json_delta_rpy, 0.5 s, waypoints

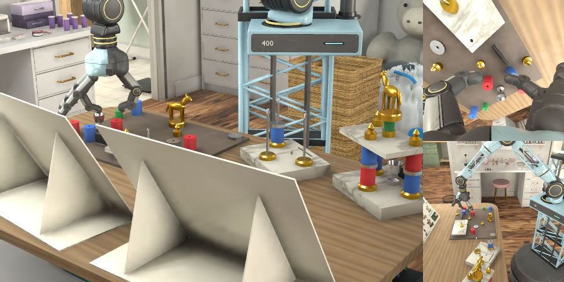R 589 -464 101, 0 0 -100, 26 -97 0, 41, tips 0 -33 158, 30 125 156, 0 31 160, -30 124 157. Camera 2351 1 659, -94 -10 -34, -10 99 -2

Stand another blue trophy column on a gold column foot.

{"arm": {"position": {"x": -21.4, "y": -66.2, "z": -27.0}, "rotation": {"roll": -0.7, "pitch": -0.1, "yaw": 0.5}, "thumb": {"thumb_x": 0.0, "thumb_y": -0.4, "thumb_z": 0.3}, "index": {"index_x": 0.0, "index_y": 0.8, "index_z": -0.5}, "middle": {"middle_x": 0.0, "middle_y": -0.1, "middle_z": 0.0}, "ring": {"ring_x": 0.0, "ring_y": 0.7, "ring_z": -0.1}}}
